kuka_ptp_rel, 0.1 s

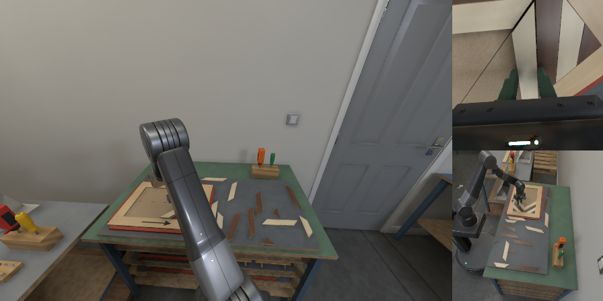R joints -42 47 85 3 48 84, 478 306 852, -3 3 -100, -70 -72 0, 30. Torso joints 448. Base. Camera -78 9 1517, 88 6 -47, 7 -100 0

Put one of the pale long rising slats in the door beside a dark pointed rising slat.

PTP_REL {A1 0.33, A2 0.01, A3 0.13, A4 0.01, A5 -0.12, A6 -0.34}
GRIP(0.0)
